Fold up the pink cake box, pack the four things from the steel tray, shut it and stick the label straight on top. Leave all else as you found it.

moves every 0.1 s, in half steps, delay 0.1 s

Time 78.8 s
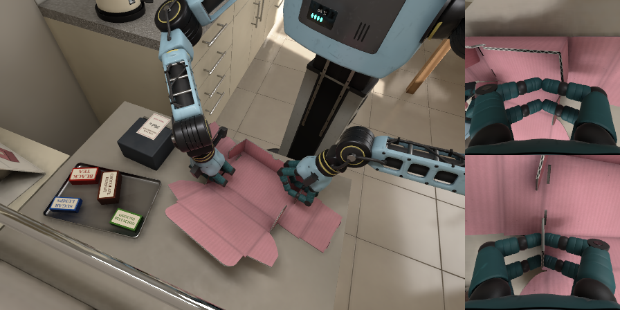C555 R492658343518598512584491446000t519494607i519507607m481506608r481493607e467587408 L541653330458591502569534436000t518505605i519493608m481493609r481506609e631581299

R513500517464500528500 L504508503
R513500517462500527500e482496551
R513502517462500527500
R513502515462500527500
R513504515464500528500 Lm500502499
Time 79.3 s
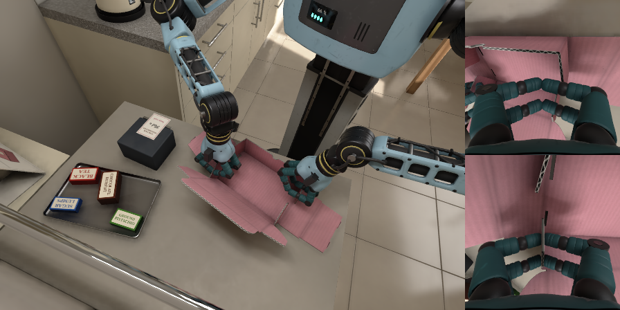C555 R493658346498599485585494448000t519494607i519507607m481506608r481493608e462587420 L541653330458591502569534436000t518505605i519493608m481493609r481506609e631581299

R513506515464498528500
R513506515464498528500
R513508515464500528500
R512510513462500529500 L502508502502500502500
R512512513462500529500 L500510500506500499500
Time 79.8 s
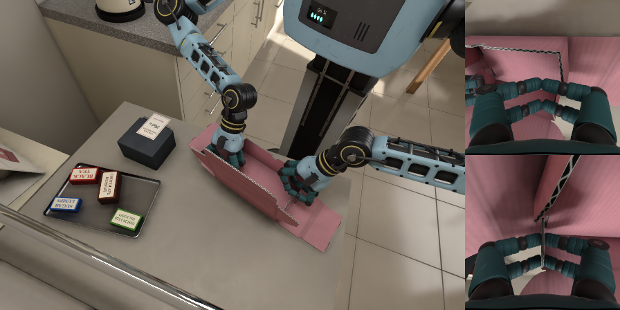C555 R495659348479589460586497449000t519494607i519507607m481506608r481493608e463589429 L541653331458591502569533436000t518505605i519493608m481493609r481506609e631581299

R512512513464500528500 L498512498511500494500
R508508510476500520500 L497514495514500491500e484492491
L495514493516500491500
L494520489516500489500
L492524488516500491500
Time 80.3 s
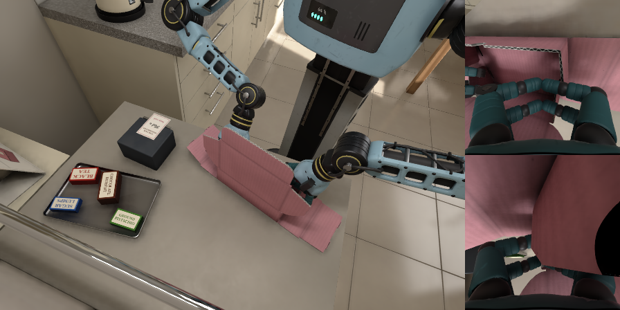C555 R496660350468577444586500450000t519494607i519507607m481506608r481493608e466594434 L541655330464593510571534439000t518505605i519493608m481493609r481506609e629580298

L494520491513500494500
hold
Lt500497499i500509494m500509493r500493495
Lt500492495i500516486m500516485r500487489
Lt500490493i500518482m500519481r500484486
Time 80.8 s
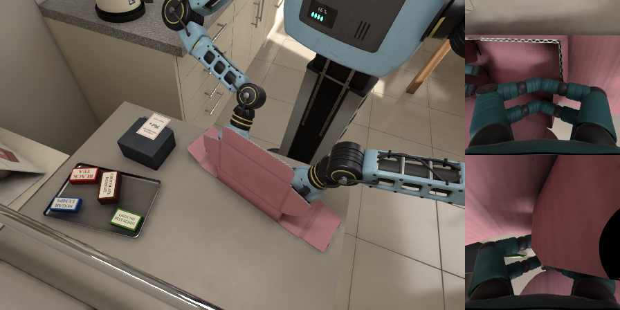C555 R496661350468576444586500450000t519494607i519507607m481506608r481493608e466594434 L540656328468593517573535441000t518504605i519494608m481493609r481504605e626580297

Rt500510493i500484487m500484483 Lt500491494i500518483
Lt500491495r500485488
Rt500507495i500488491m500488488r500513489
R502500500t500502499i500496498m500496497r500504497
R502498500t500499500i500501500m500501500r500499500 Lt500490495i500519483m500519482
R504498501t500497500i500503500m500503500r500497500
R505492505t500495500i500505500m500506500r500495500
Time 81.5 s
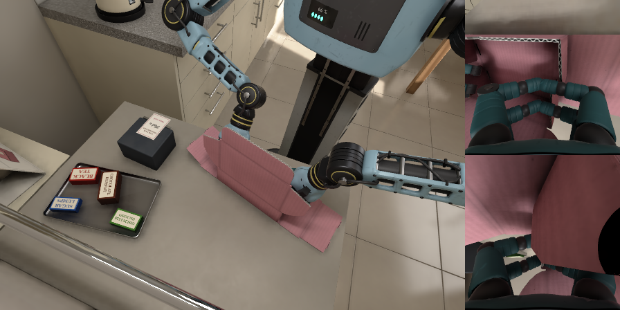C555 R496660350468577444586500450000t519493608i519508608m481507608r481491608e466594434 L540656328468593517573535441000t518503605i519494608m481494608r481503605e626580297

R514470521t500482501i500518501m500519500r500482500 Lt500491493i500519481
R519448538500500498500t500480504i500521504m500520503r500478503
R513434549507498483500t500485504i500515504m500515503r500485503 L502510502
R501432549516498469500t500494503i500507503m500507503r500494503
R486442540523498454500
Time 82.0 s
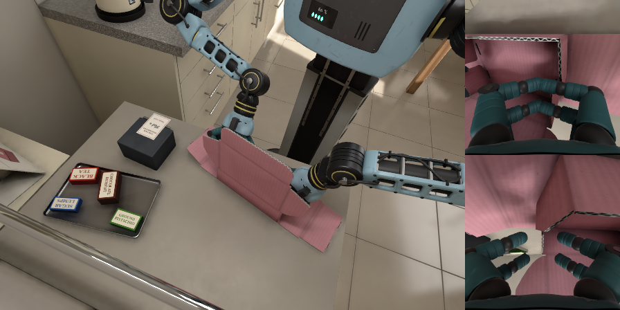C555 R499652356472579446587497450038t519473611i519527611m481527611r481473611e464592438 L540656328468593516573535441000t518503605i519494609m481494609r481503605e626580297

R475452532527498444500
R470458527530498441500
R467460524530498439500
R462460525529498436500
R455464530525498438500
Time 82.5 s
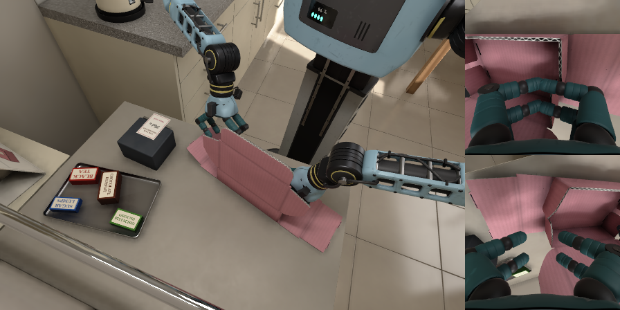C555 R494643363507593464582474449040t519472612i519528612m481528612r481472612e457576448 L540656328468593516573535441000t518503605i519494609m481494609r481503605e626580297

R439476543512498441500
R431488550501498451500
R445496540496500469500
hold
R491500504
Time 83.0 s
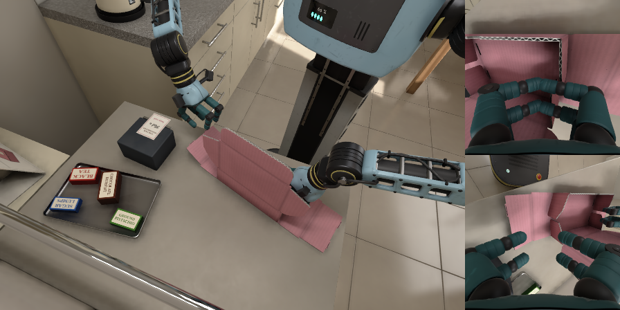C555 R483639372539587470569451447040t519472612i519528612m481528612r481472612e458567460 L540656328468593516573535441000t518503605i519494609m481494609r481503605e626580297

hold
hold
hold
hold
R495538513498502500500
R489578522498504498500
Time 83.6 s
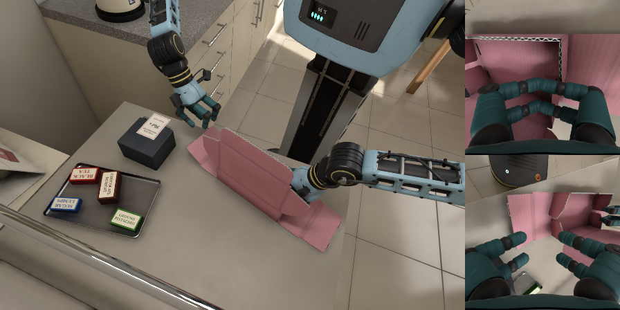C555 R483639372540587470569450448040t519472612i519528612m481528612r481472612e458567460 L540656328468593516573535441000t518503605i519494609m481494609r481503605e626580297

R489606524497504495500
R495604515495502495500e502532482
R506590501493500495500
R518574489495500495500
R531548476
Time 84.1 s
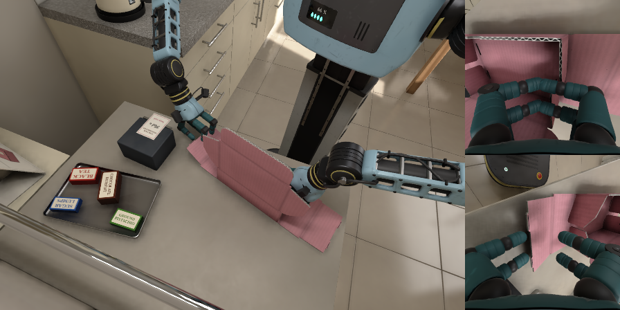C555 R482659375543584467566445448040t519472612i519528612m481528612r481472612e458572459 L540656328468593516573535441000t518503605i519494609m481494609r481503605e626580297

R541520469
R541490469
R536466472
R531448478498500500500
R527438479
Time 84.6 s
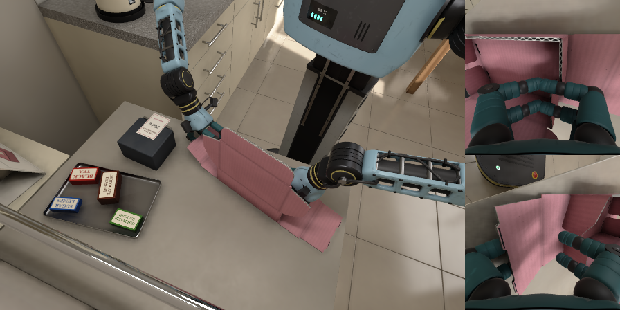C555 R489661369544583466565445449040t519472612i519528612m481528612r481472612e458577453 L540656328468593516573535441000t518503605i519494609m481494609r481503605e626580297

R529436477
R534438472500500500500
R541442469
R546448464
R551456461
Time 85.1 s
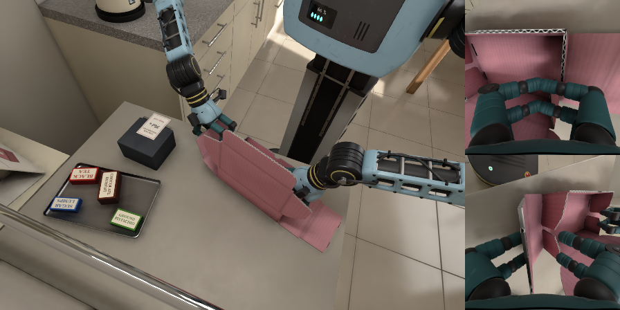C555 R496648364544583466565444449040t519472612i519528612m481528612r481472613e457574453 L540656328468593517573535441000t518503605i519494609m481494609r481503605e626580297

R551466461e492506458
R541478467
R526490481
R492506509
R461520533
